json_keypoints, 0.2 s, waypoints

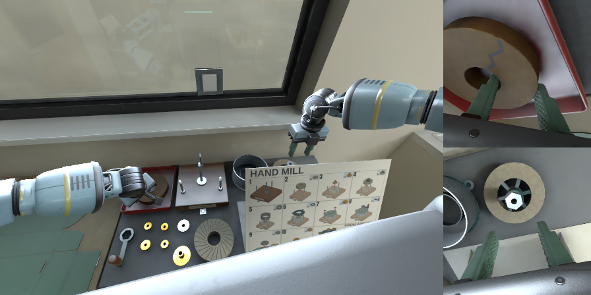R 481 -395 963, -2 -1 -100, -11 -99 1, 51. L 509 214 830, 38 17 -91, -62 78 -11, 45. Base. Head -12 45. Camera 103 -17 1437, 69 -15 -71, -21 -98 0
{"right": {"points": [482.5, -394.7, 1083.3, 484.7, -360.2, 963.0, 476.6, -430.7, 963.6]}, "left": {"points": [463.3, 192.5, 939.4, 488.9, 239.0, 826.9, 529.3, 188.0, 834.0]}, "base": [0.0, 0.0, 0.000], "head": [-0.210, 0.785]}

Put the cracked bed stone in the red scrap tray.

{"right": {"points": [482.9, -394.4, 1082.3, 485.0, -359.8, 962.0, 476.9, -430.4, 962.6]}, "left": {"points": [462.2, 194.2, 934.3, 493.2, 233.7, 822.4, 524.7, 193.9, 828.7]}, "base": [-0.1, 0.0, 0.000], "head": [-0.208, 0.785]}
